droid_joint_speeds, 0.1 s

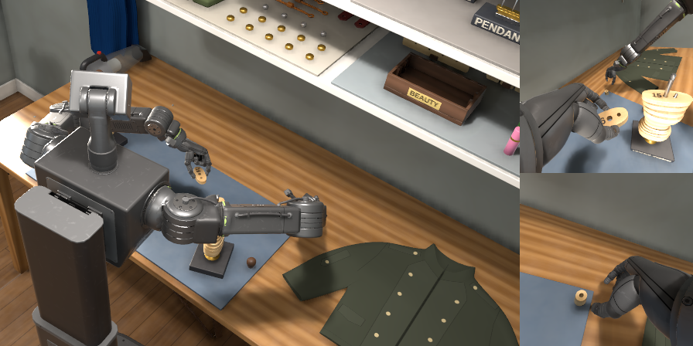R joints 83 53 -127 77 39 -13 103, 604 -346 89, 13 35 -93, 94 -34 0, 25, tips 13 14 104, 13 65 105, 6 37 62, -9 34 56, -18 33 50. L joints 58 33 -67 120 63 -60 50, 408 -56 268, -31 -39 -87, -78 63 0, 15, tips 13 -21 104, 14 -59 105, 5 -38 52, -8 -36 47, -18 -35 42. Torso joints 802. Base. Camera -753 -722 1596, 67 27 -70, 47 -87 11

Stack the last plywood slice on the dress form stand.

[0.00, 0.00, 0.00, 0.00, 0.00, 0.00, 0.00, 0.69, 0.000, 0.000, 0.000, 0.000, 0.000, 0.000, 0.000, 0.000, 0.000, 0.000, 0.000, 0.000, 0.000, 0.000, 0.000, 0.24, -0.38, -0.01, -0.22, 0.56, -0.14, -0.54, 0.99, 0.000, 0.000, 0.000, 0.000, 0.000, 0.000, 0.000, 0.000, 0.000, 0.000, 0.000, 0.000, 0.000, 0.000, 0.000, 0.000, 0.000, 0.000, 0.00]
